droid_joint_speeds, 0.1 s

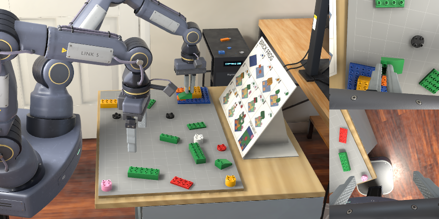R joints -21 15 -3 96 -19 76 24, 421 -161 287, 0 0 -100, 0 -100 0, 110. L joints 40 37 14 78 -30 59 -86, 474 491 95, 0 0 -100, -94 -35 0, 9. Torso joints 467. Base. Camera 689 -1326 1031, -15 86 -49, 99 17 1

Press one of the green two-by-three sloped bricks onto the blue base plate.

[0.00, 0.00, 0.00, 0.00, 0.00, 0.00, 0.00, 0.00, 0.09, 0.48, 0.07, -1.00, 0.00, 0.43, -0.72, 1.00, 0.000, 0.000, 0.000, 0.00]
